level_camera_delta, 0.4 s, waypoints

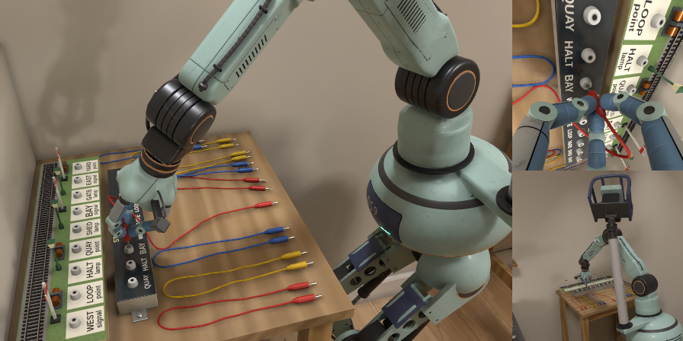R -216 527 622, -45 89 8, -88 -45 12, 6, tips 0 -10 145, 11 5 146, -10 4 146. Base. Camera 612, 0 55 83, 100 0 0

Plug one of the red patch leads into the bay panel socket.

R499503502500500500494t500507496i485494492m513494493 B500500500
